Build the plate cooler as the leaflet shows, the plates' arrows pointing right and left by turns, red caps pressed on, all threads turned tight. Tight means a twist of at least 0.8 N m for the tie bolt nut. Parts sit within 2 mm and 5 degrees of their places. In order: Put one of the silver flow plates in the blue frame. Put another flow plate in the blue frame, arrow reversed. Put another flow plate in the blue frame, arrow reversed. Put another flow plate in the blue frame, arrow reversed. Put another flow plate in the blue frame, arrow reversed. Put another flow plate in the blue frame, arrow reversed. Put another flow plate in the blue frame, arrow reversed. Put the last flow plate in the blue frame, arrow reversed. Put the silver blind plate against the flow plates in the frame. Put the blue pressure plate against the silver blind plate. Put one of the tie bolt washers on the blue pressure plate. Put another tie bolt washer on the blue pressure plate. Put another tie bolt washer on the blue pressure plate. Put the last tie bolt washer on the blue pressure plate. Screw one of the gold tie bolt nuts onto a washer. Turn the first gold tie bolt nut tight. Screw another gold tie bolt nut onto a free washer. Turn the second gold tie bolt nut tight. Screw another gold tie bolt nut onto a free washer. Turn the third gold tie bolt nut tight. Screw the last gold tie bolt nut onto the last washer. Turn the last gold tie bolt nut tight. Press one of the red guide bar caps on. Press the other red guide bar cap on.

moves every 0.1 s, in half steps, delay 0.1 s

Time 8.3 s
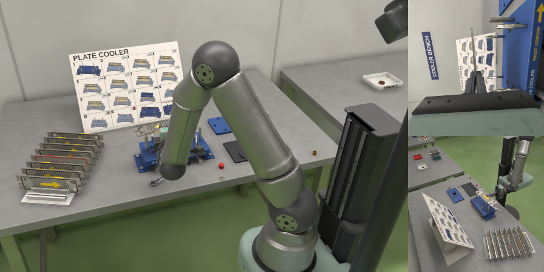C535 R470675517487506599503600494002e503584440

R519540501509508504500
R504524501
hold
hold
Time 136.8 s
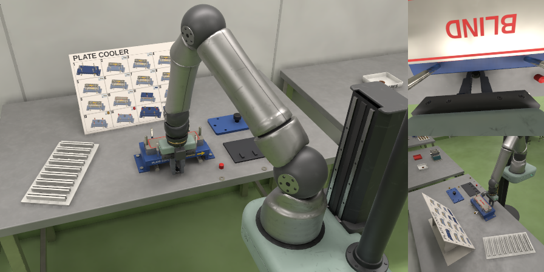C535 R476711504499600503595500533018e497573463

hold
hold
hold
R509500471
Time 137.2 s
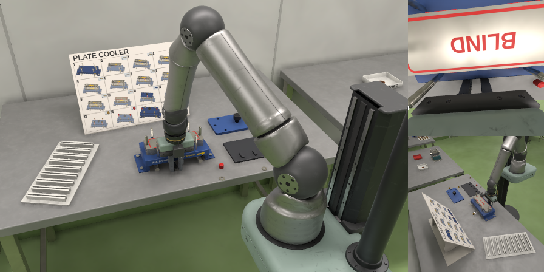C535 R475711506499600503595500533018e496574464

R520500443
R526498426
R527500418
R529500415
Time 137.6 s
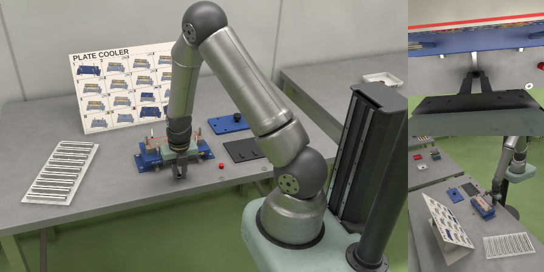C535 R480711493499600504595500533018e497570460

R529500415
R530500417
R529498419
R525490428
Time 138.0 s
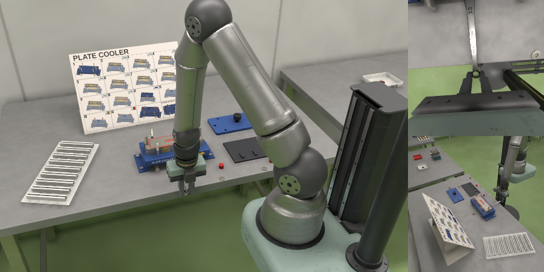C535 R486711475499600504595500533018e499565454

R518474447
R506446472500504500500
R491416495500512500500
R476396508500524500500
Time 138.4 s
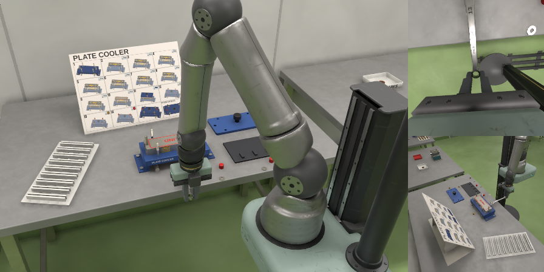C535 R489702465499600504595500530018e503558445

R462386515500536500500
R448388523500548500500e548468435
R437398529501562498500e528484459
R420424536501578498500
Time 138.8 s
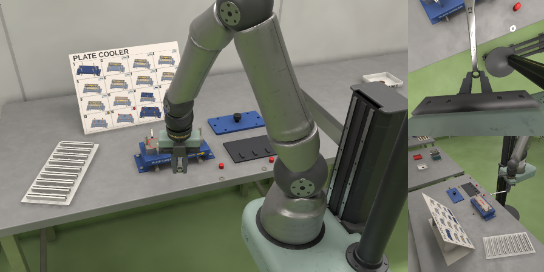C535 R480678469499600503600501499018e515548425

R408462538500588500500
R416526534502578501500
R437582525502560501500
R461614517502538501500
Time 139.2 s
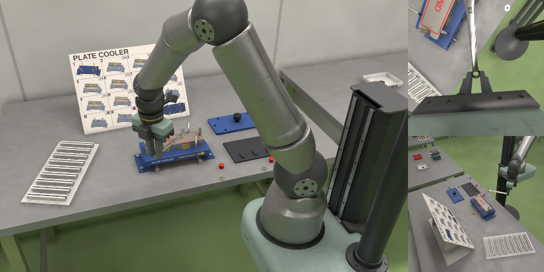C535 R462675476502600503582500443018e504553422

R479624511502522501500
R492612505502510501500
R497596501502504501500
R500576504
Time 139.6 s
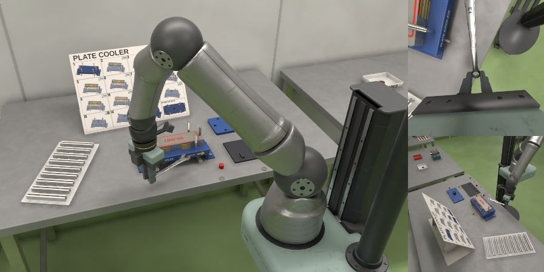C535 R457700478503600503572500431018e484568428

R501556513
R502528529
R499508540
R499502536
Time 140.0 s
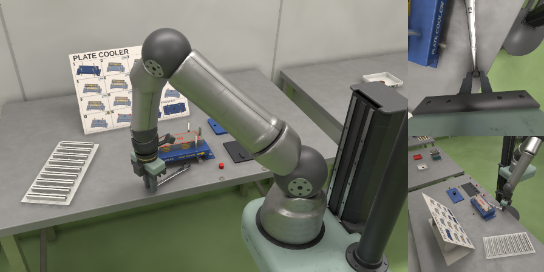C535 R457710482502600503572500431018e479576435

R500504523
hold
R501500503
hold
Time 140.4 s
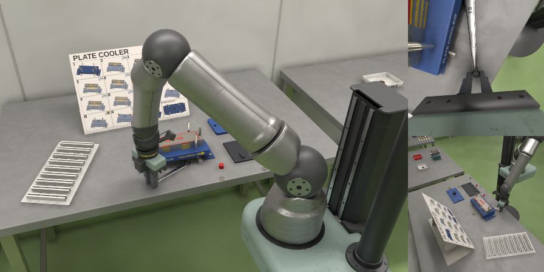C535 R457711487502600503572500431018e478578438

hold
R500500500498500499516
hold
hold
hold
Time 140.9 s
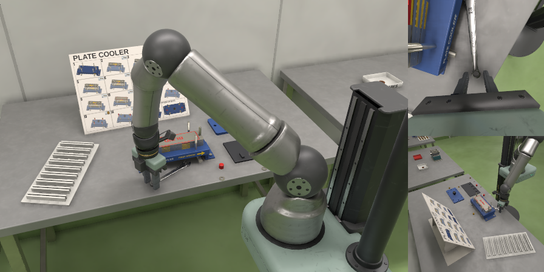C535 R457711487503600502572500431034e478578439

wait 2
R500478500500500500516
R502452501
R504428506500498500500
R511414517500494500500
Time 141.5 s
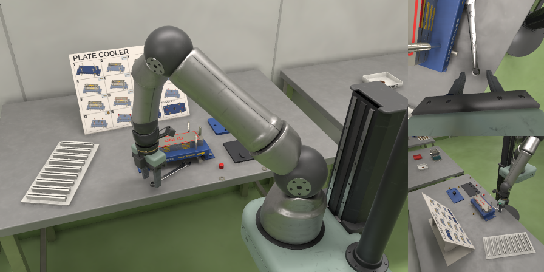C535 R457706487503600502572500431050e480575436

R525406531500490500500
R540408547500484500500
R550420564498478499500
R559434576498476499500
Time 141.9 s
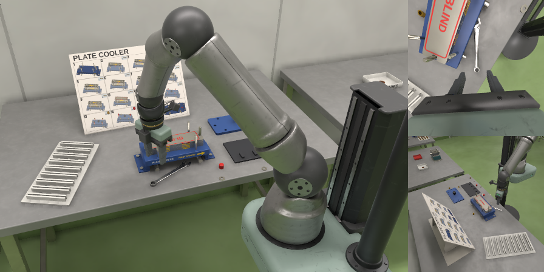C535 R463686493502600503578500437050e491564434

R565448583498472499500
R568460584498470499500
R571472589500470500500
R572480592500470500500
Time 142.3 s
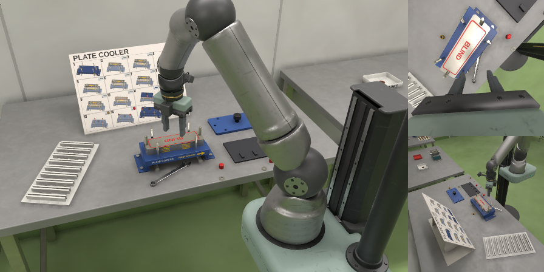C535 R477673511502600502589499455050e501559443

R570488591498470499500
R572494592498470499500
R572502592500468500500
R573508590500468500500
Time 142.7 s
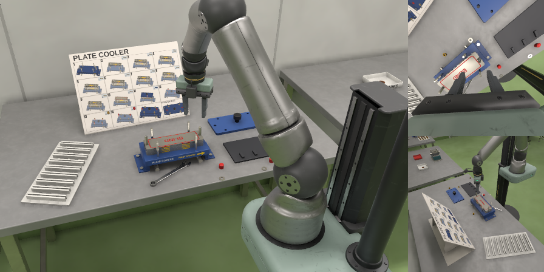C535 R493670531501600501597499476050e507561457

R572512592500470500500
R572518592499470502500
R571526589499470502500
R570532587500470500500
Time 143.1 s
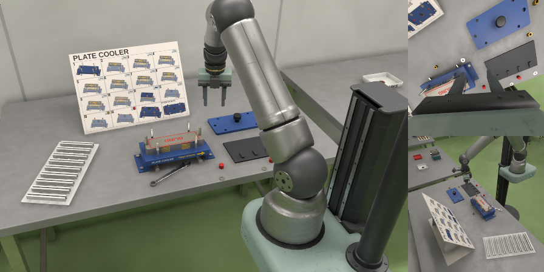C535 R509673552501600501600499500050e514569473

R566540585500470500500
R563548582499472502500
R557562573500476500500
R548570559502480501500
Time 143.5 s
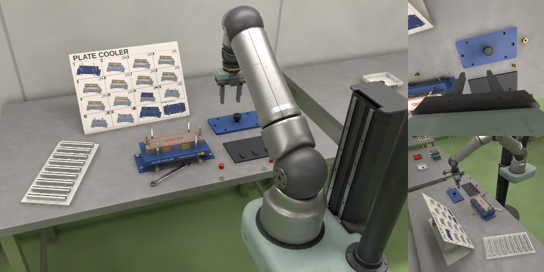C535 R524682571500600499597500523050e523582490

R529566537502486501500
R514552518
R502528507
hold
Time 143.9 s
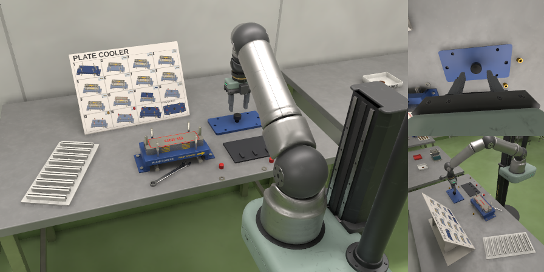C535 R532696580500600500594500533050e528595500

hold
hold
hold
R499522502
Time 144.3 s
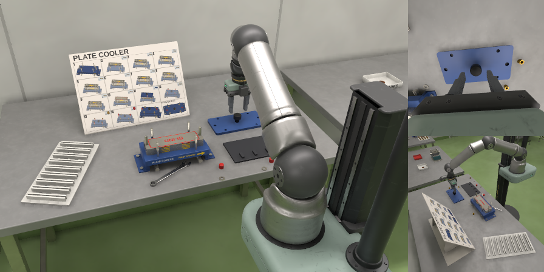C535 R532697580500600500594500533050e528596500

R500544504
R501544503
R500528500
R498512499500498500500
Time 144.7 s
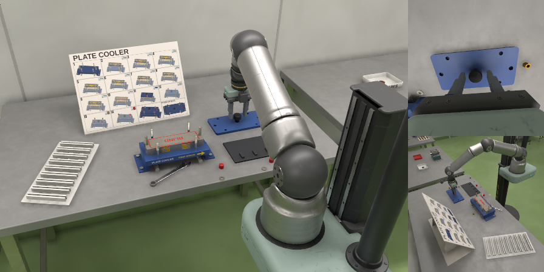C535 R532704580500600500594500533050e528600502

R499504502
hold
hold
R500500500500500500460
R500500500500500500460
